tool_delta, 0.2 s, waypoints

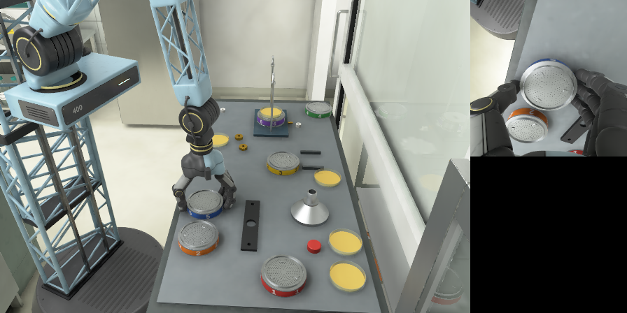R -96 754 868, -1 100 -1, 95 1 30, 103, tips 0 -64 176, 30 58 178, 0 62 178, -30 58 178. Base. Camera 787, -1 57 82, 100 1 0

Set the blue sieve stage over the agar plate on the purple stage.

R500499495500500500483t500508501i500498500m500493500r500498500 B500500500
